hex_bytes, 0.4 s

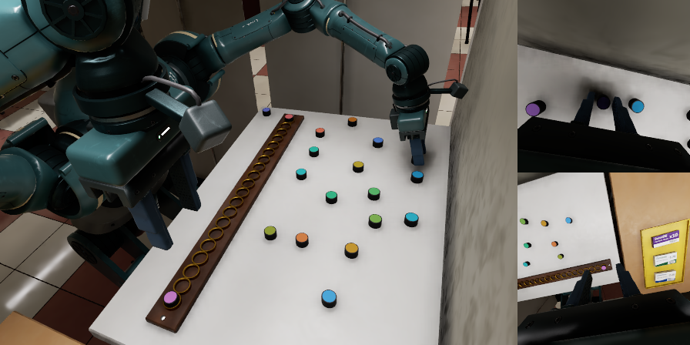R -117 252 249, 0 100 0, -40 0 -92, 44. L 294 509 629, 23 97 -11, -40 -1 -92, 32. Base. Camera 532, -8 63 77, 99 12 0

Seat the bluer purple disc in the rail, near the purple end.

8008008008008008009A37FD7FA808800800800DC1800800800
